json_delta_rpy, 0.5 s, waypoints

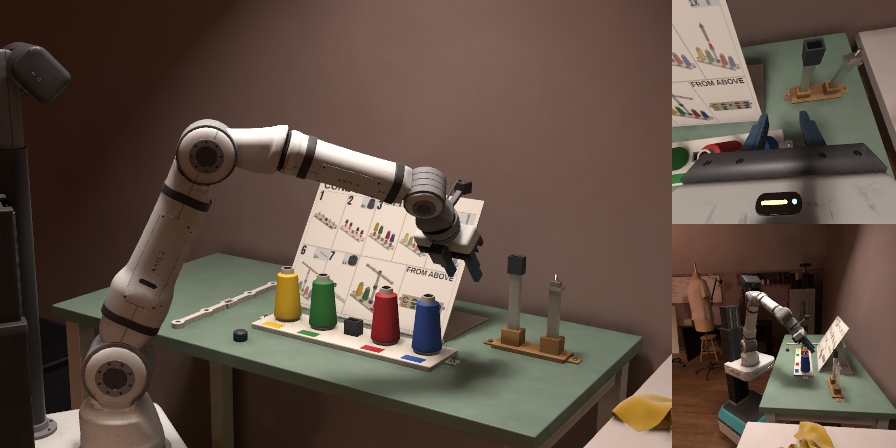R 681 -105 170, 56 30 -77, 47 -88 0, 44. Base. Camera -238 -1540 655, 41 89 -23, 91 -42 1

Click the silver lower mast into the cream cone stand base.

{"arm": {"position": {"x": 94.5, "y": -9.9, "z": -9.9}, "rotation": {"roll": -0.2, "pitch": -0.3, "yaw": 3.4}}, "base": {"forward": -0.3, "left": 0.0, "turn_left": 0.0}}
